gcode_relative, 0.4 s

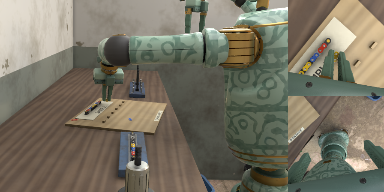R 395 -118 1171, 0 0 -100, 0 -100 0, 110. L 618 166 893, 23 -16 -96, -59 -81 -1, 9. Camera -229 1091 1205, 57 -79 -23, -81 -59 5

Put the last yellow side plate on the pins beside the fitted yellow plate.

T1 G91 G1 X0.0 Y-0.2 Z0.0
T2 G91 G1 X-47.0 Y36.5 Z17.6 A1.0 B0.9 C-1.8 S7.0
